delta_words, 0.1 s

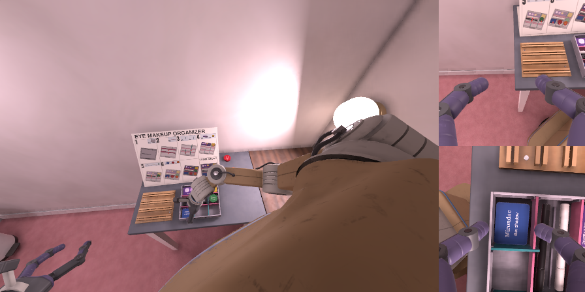R -143 711 230, -36 93 -4, -11 0 99, 51, tips 0 -34 146, 0 33 146. L -409 494 61, -8 64 76, 99 0 10, 52, tips 0 34 146, 0 -34 146. Base. Head -41 48. Camera 755, 0 74 67, 100 0 0

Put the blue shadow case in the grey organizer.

R up 8 near 1 tipaway 0 open 3t500497500i500504500 L right 0 tipaway 0 open 1t500500500i500500500 B500500500
